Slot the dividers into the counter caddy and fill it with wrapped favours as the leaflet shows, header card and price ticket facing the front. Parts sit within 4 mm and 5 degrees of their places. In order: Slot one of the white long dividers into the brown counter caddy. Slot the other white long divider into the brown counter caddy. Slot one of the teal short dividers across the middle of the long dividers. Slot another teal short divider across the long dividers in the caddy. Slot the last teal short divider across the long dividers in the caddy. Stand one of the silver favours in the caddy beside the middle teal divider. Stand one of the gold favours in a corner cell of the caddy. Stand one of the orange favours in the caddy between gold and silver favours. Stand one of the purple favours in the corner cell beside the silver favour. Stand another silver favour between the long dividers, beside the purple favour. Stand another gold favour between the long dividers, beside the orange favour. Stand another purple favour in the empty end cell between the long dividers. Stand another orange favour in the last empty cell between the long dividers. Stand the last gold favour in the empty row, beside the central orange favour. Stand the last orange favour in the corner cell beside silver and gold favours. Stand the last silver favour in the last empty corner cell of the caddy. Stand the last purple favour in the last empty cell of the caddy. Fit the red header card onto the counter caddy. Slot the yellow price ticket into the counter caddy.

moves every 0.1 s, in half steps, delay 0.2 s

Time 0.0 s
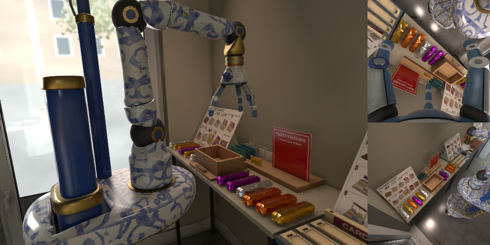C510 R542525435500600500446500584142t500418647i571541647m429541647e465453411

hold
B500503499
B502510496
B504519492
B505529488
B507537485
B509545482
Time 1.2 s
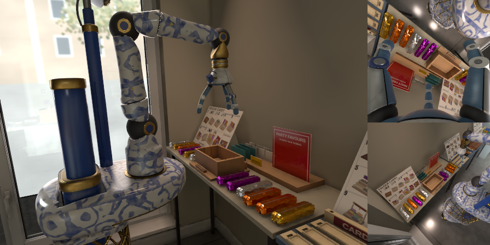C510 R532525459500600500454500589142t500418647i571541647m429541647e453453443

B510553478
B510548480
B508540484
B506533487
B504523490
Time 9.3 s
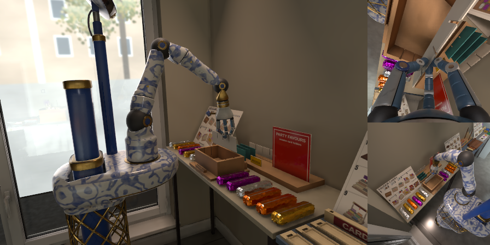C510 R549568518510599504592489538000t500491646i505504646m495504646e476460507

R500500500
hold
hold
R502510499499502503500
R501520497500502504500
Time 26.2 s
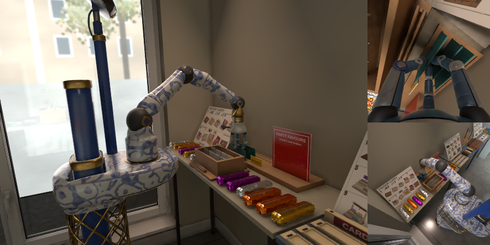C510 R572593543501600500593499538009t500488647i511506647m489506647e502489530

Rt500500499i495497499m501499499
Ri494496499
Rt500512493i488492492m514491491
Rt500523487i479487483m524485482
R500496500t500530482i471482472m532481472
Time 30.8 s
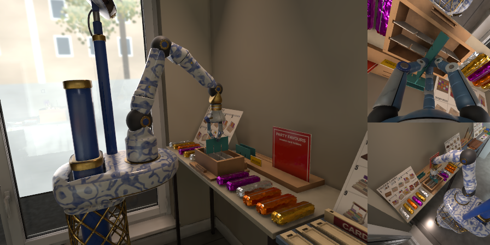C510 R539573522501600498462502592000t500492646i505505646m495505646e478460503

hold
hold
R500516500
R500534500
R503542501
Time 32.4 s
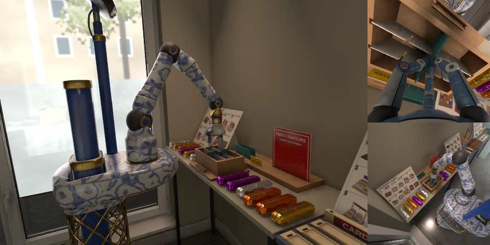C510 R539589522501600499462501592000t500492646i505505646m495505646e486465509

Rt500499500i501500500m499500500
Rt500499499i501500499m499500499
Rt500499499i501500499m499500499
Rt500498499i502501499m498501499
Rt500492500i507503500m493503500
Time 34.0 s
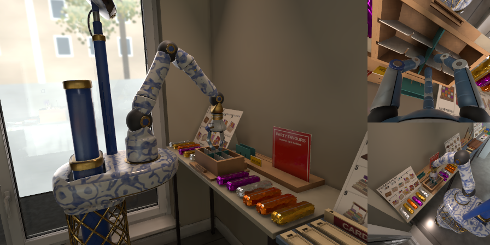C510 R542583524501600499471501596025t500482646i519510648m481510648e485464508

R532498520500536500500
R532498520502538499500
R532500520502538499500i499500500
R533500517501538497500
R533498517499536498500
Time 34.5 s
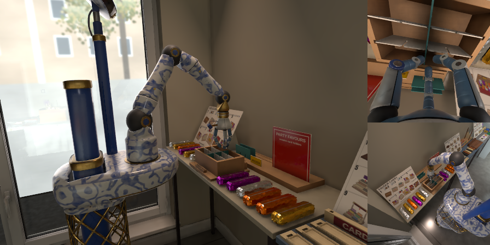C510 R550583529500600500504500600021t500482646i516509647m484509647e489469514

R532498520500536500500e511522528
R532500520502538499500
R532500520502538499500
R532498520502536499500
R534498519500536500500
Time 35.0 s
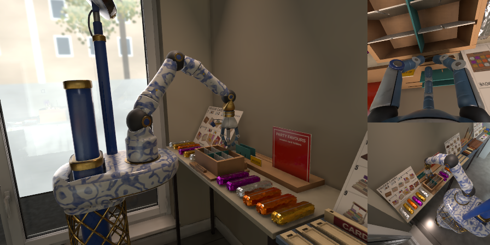C510 R559583534500600500538500593021t500482646i516509647m484509647e493474520

R532500520499536498500
R531500518501536497500
R533498517502536499500
R534498519502538499500
R532500520502536499500
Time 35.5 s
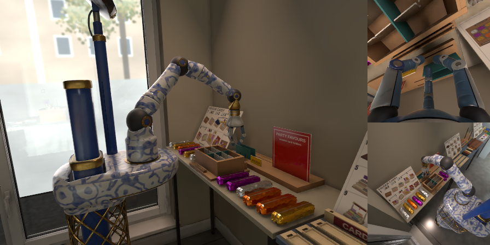C510 R567582539500600500566500575021t500482646i516509647m484509647e497481525

R532500520502536499500
R533500517502536499500
R531500518501536497500
R528504516499532498500
R520512513500524500500
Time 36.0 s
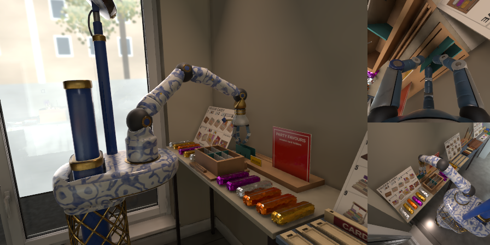C510 R576582544501600501587499549021t500482646i516509647m484509647e502488529

R513516509502516499500
hold
hold
hold
R500500500
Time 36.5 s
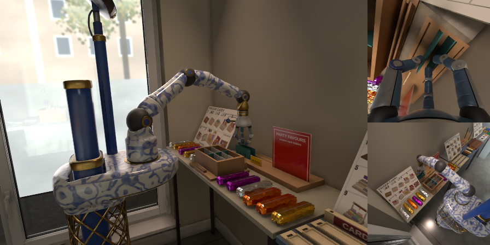C510 R579585546501600501593499538021t500482646i516509647m484509647e504492530

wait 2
R500516500
R502532499498500501500
R503540501e511524513
R501534502e507520510
R498520501e503510505
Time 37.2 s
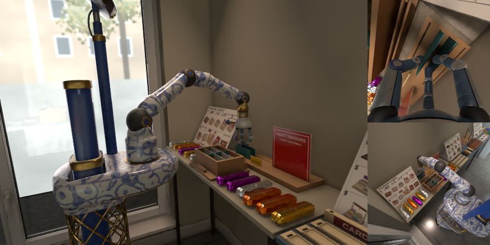C510 R579589546501600500593500538021t500482646i516509647m484509647e506495531

R499506498e501504502
hold
hold
Rt500502500i497498500m503499500
Rt500504500i495497500m505498500
Rt500504500
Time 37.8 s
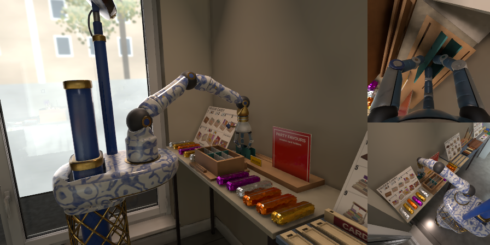C510 R579593546501600500593499538020t500482646i515509647m484509647e506497532

Rt500504500i495497499m505497499
Rt500504500i495497499m505497499
Rt500504500i495497500m505497500
Rt500505500
Rt500499500i496497500m500499500
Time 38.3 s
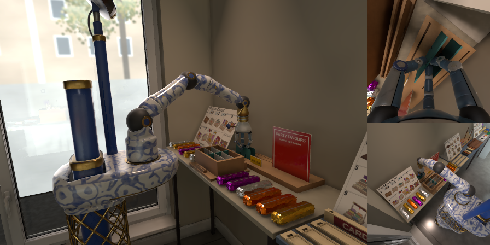C510 R579593546501600500593499538006t500488647i509505647m491505647e506497532

Rt500505497i494496496m506496496
Rt500515492i482489487m518489487
Rt500524485i474484477m528484477
Rt500526483i472483474m530483474
R500496500i471483473
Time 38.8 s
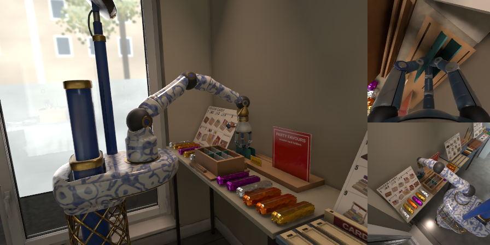C510 R579593546501600500593499538000t500490646i505504646m494504645e506497532

R500482500t500524484i472483474
R499466498
R495454498503496501500
R488448497501488502500
R477450493500478500500
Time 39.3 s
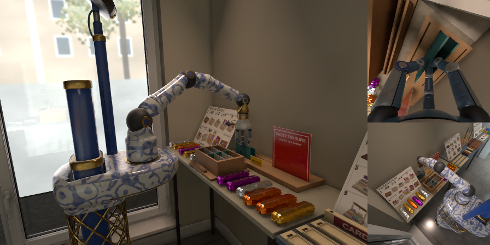C510 R579587546501600501592499539000t500491646i505504645m495504645e504493531

R467458491500468500500
R464462491500464500500
R464464491498462501500
R463464491498462501500
R463464491498464501500
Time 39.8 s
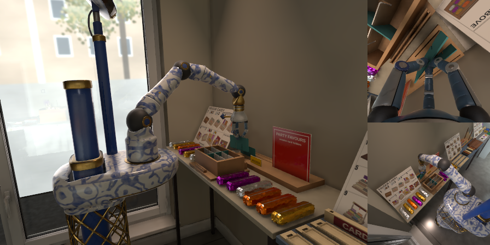C510 R571576544501600501578498562000t500491646i505504645m495504645e497482527

R463466491498464501500
R463472491498464501500
R463482491501464502500e473472486
R464490491501464502500
R464496491498464501500
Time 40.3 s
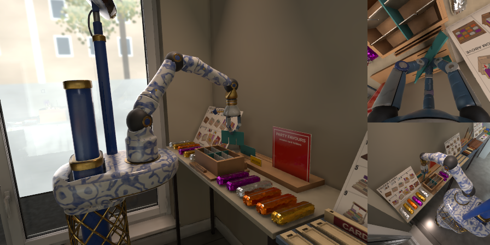C510 R561568542501600501553499585000t500491646i505504645m495504645e489472521

R464498491498464501500
R465498492500466500500
R465498492500466500500
R464498491498464501500
R464498491498464501500
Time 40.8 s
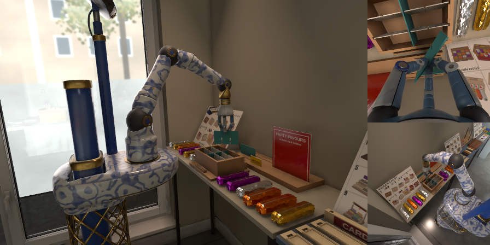C510 R552567540501600501523499597000t500491646i505504645m495504645e483466516

R464498491500466500500
R464500491501466502500
R464500491498464501500
R464500491498464501500
R463498491500464500500
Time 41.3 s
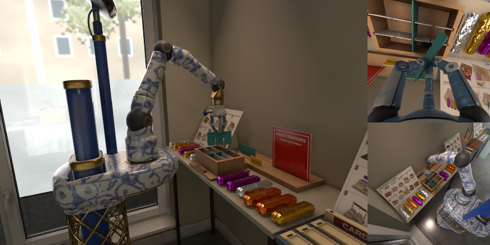C510 R543567537501600501491499600000t500491646i505504645m495504645e478462511

R465498492500466500500
R471498492498472501500
R478500495499478503500
R488500497501486502500
hold
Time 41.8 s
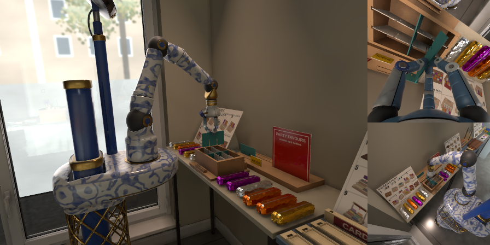C510 R534567535501600501464500593000t500491646i505504645m495504645e473459506

R500498500500500500500
hold
R500500500
hold
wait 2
R499510498
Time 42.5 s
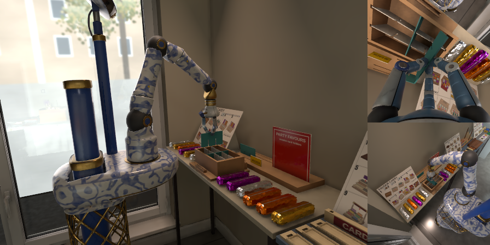C510 R534567535500600501462499593000t500491646i505504645m495504645e473459505

R501520497
R501522497
R499520498499500498500
R499518498
R500514500
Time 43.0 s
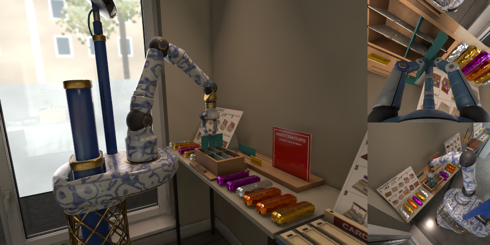C510 R534571535501600501462500593000t500491646i505504645m495504645e475460507

hold
hold
hold
R500516500
R500534500
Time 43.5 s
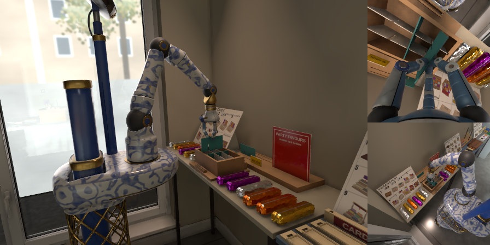C510 R534573535501600501462500593000t500491646i505504645m495504645e475460508

R500542500
R498542501
R498542501e518516524
R500540500e518516523
R500532500e514514515
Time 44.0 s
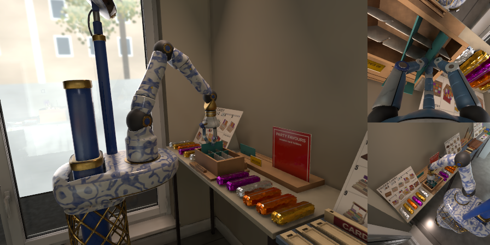C510 R534583535501600500462500593000t500491646i505504645m495504645e480463512

R499522498
R500510500
hold
R500500500
hold
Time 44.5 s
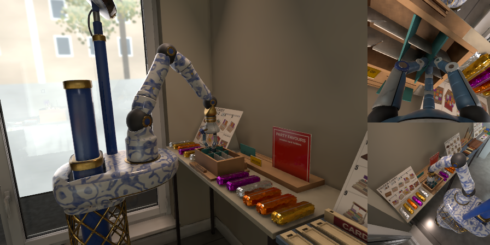C510 R534589535501600500462500593000t500491646i505504645m495504645e482466515

Rt500518489i478486482m522487482
Rt500507497i492495495m508495495
Rt500499500i501500500m499500500
Rt500499500i501501500m499501500
Rt500499499i501501499m499501499
Rt500499499i502501499m499501499
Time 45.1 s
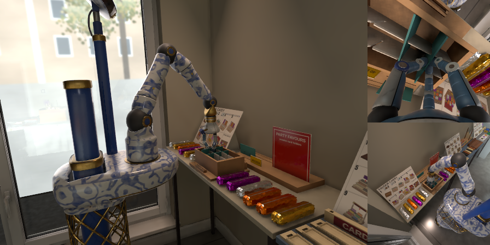C510 R534589535501600501462500593002t500489646i506505646m493505646e482465515

Rt500495500i506503500m494503500
Rt500492500i507503501m493503501
Rt500494500i507503501
Rt500498500i506503501m496502501
Ri507503502m497501501
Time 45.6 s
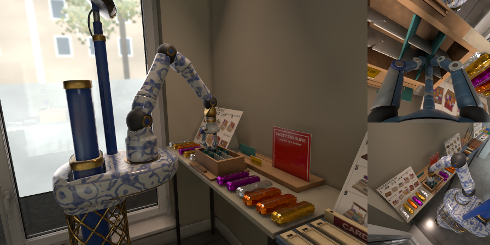C510 R534589535501600501462500593014t500482646i510507645m488508646e482465515

Ri507503502m496501501
R500498500500502500500i508503503
R503480501500504500500i509503503m496501501
R508462503500508500500i509503503m496501501
R522468505500518500500i505501502m498501501
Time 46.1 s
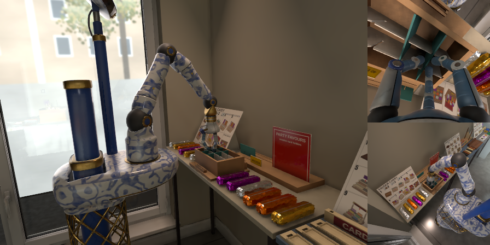C510 R534587535501600501463500593020t500482646i515509646m485509646e482465514

R536488509501530502500i498499500m501500500
R544500512501536502500i496498499m501500500
R544498512500538500500
R543498510499538498500
R544500512500536500500
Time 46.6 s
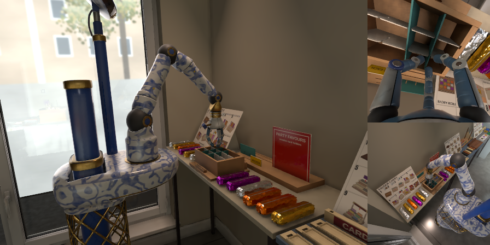C510 R543583537500600501488499599022t500481646i517509647m484509647e484467516

R544500512500536500500
R543498510500536500500
R542498513502538499500
R544500512502538499500
R543500510501536497500e518528524
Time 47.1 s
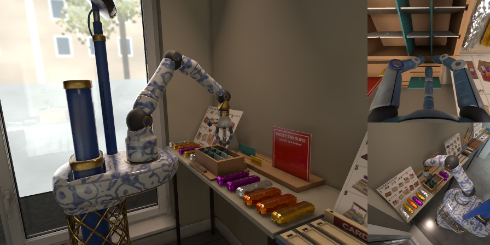C510 R554583541500600500522500598021t500481646i516509647m484509647e490473522

R543500510499536498500
R544498512500536500500
R544500512502536499500
R543500510502536499500
R541500511502536499500
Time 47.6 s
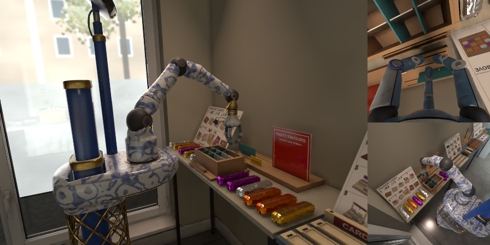C510 R565583544500600500553500585021t500482646i516509647m484509647e496481527

R543500510500538500500
R544500512499538498500
R544498512499536498500
R544498512502536499500
R543500510502536499500
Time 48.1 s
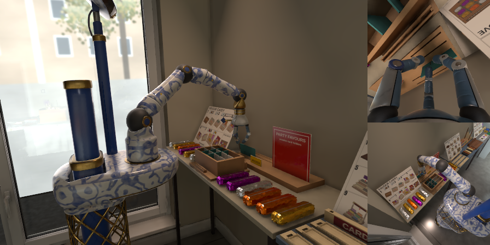C510 R577582547500600500578500563021t500482646i516509647m484509647e503490530

R542502509502534499500
R533508509502528499500
R523516507502520499500
R511514504499510498500
hold
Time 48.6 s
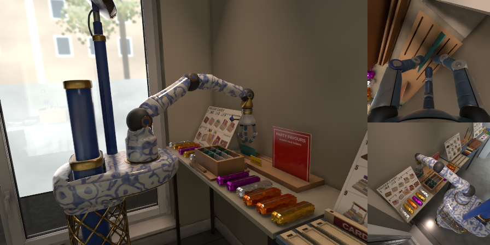C510 R586584549500600501592500539021t500482646i516509647m484509647e510500530

R500498500
R502498499502500499500
hold
hold
hold
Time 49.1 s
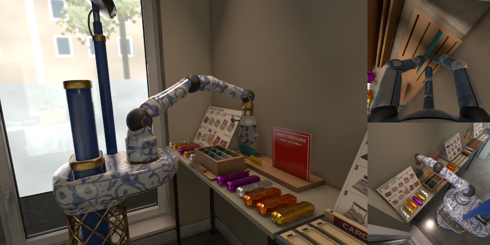C510 R587585549500600501593499538021t500482646i516509647m484509647e510501531

R500516500
R500532500
R500538500
R500532500
R500520500
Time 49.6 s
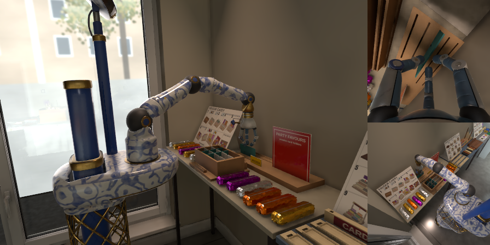C510 R587590550500600501593499538021t500482646i516509647m484509647e511503531

hold
hold
hold
Rt500504501i495498500m505497500
hold
Rt500504500i495498500m505497500
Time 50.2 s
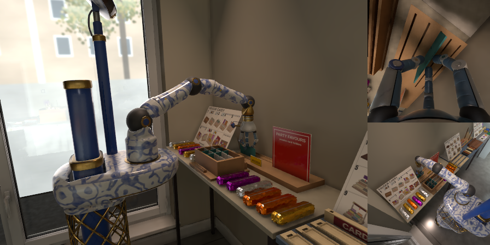C510 R587593550501600501593499538020t500482646i516508647m485509647e511504531

Rt500506500i495497500m505497500
Rt500506500i495497500m505497500
Rt500505500i495497500m505497500
Rt500500499i494497499m501499499
Rt500506497i493495496m507495496
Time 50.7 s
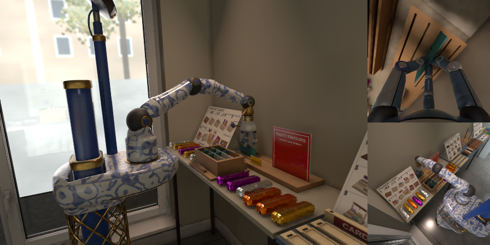C510 R587593550501600501593499538005t500489648i509506648m491505648e511504531

Rt500517490i482489486m519488486
Rt500526484i474484476m528483476
R499492498t500527482i472482474m530482473
R499476498m528482474
R498458496500498500500m529483474e489482501
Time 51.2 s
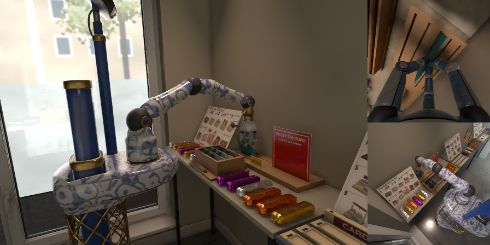C510 R587592550500600501593499538000t500491646i505504645m494504646e511504531

R492448493500492500500t500525483i472483474
R484452485500484500500
R475460476500474500500
R467466469498466501500
R465468468498462501500
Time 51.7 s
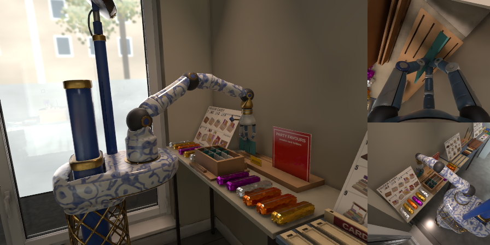C510 R584581546501600501588499548000t500491646i505504645m495504646e507495530

R465470468498462501500
R465470468498462501500
R465468468499464503500
R465468468501464502500
R465472468500464500500
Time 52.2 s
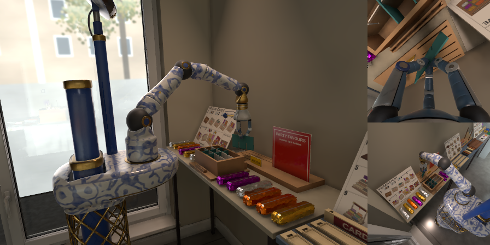C510 R574573538501600501567499574000t500491646i505504645m495504646e499481524

R465476468498464501500
R466482467498464501500
R466488467498464501500e476474478
R466494467498464501500e477476480
R466498470499464503500e478476477
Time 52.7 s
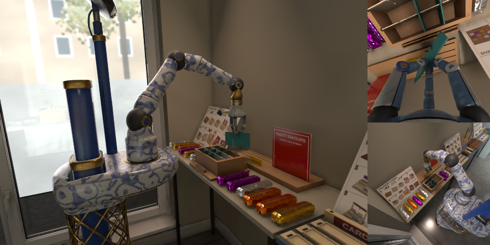C510 R565568530501600501539499592000t500491646i505504645m495504646e491471517

R467498469501464502500e481476474
R466498467500464500500
R467498469500466500500
R466500470498466501500
R467500469498466501500
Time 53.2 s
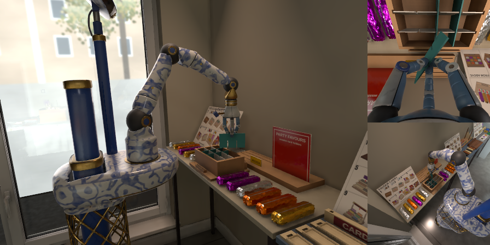C510 R557567521501600501507499600000t500491646i505504645m495504646e486465510

R467498469498466501500
R467498469501464502500
R466500470501464502500
R468500471500468500500
R475498476498474501500
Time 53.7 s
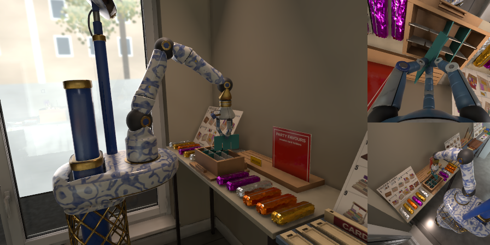C510 R548567513500600501475499597000t500491646i505504645m495504646e480460502

R484498485498482501500
R492500493
hold
hold
hold
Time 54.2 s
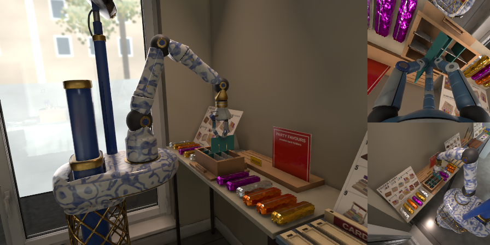C510 R544567510500600501462500593000t500491646i505504645m495504646e477459499

hold
R502510499
R504520498
R504524498
R501520497499500498500
R499516498
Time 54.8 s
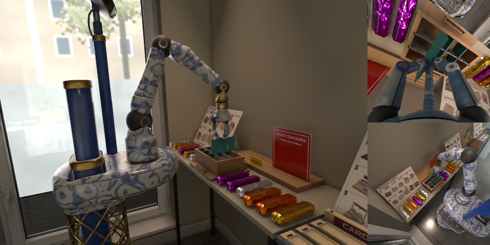C510 R544571510500600501462500593000t500491646i505504645m495504646e479460501

R498512501
R500508500
hold
hold
hold
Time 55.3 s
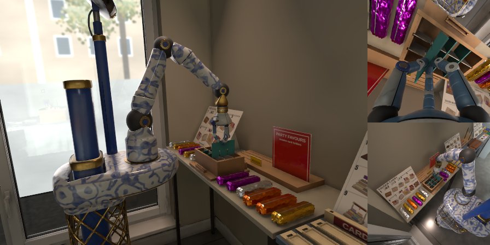C510 R544573509501600500462500593000t500491646i505504645m495504646e480460501

R500516500
R500532500
R500542500500498500500
R498542501
R498542501
R500540500500500500500
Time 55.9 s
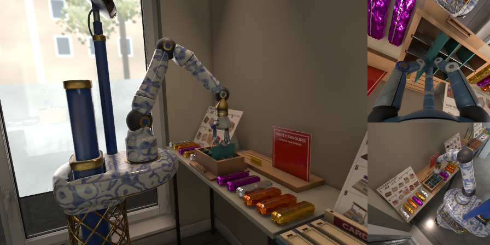C510 R544580509501600500462500592000t500491646i505504645m495504646e485463504

R500532500
R500522500
hold
hold
hold
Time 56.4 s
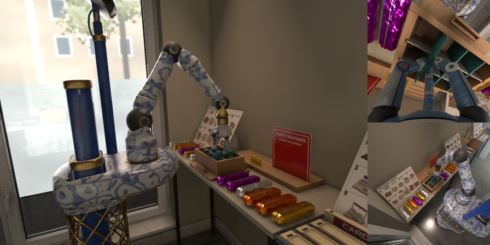C510 R544589509501600500462500592000t500491646i505504645m495504646e489466505

Rt500513493i485490489m516490489
Rt500499500i499500500m501500500
Ri501500500m499500500
Rt500499500i501501500m499501500
Rt500499499i501501499m499501499
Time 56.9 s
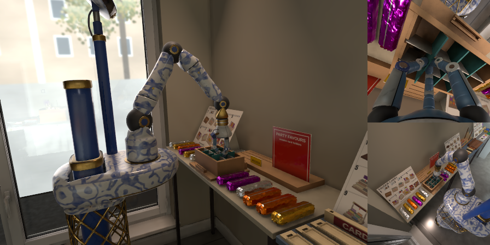C510 R544589509501600500462500592003t500489647i506505646m493505647e489465505

Rt500498499i502501499m498501499
Rt500493500i507503500m493503500
Rt500493500i507503500
Rt500496501i507502501m494502501
Rt500499500
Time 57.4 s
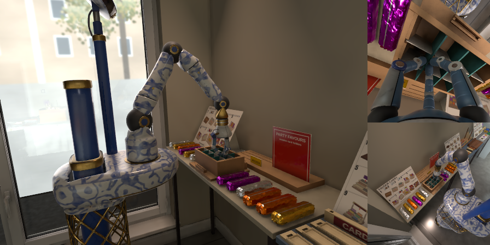C510 R544588510501600500462500592014t500483646i511508645m488508646e489465505

Ri506502502m497501501
Ri507502502m496501501
R499496498e495500507
R499484498i508502502m495501501
R498480501i508502503m496501501
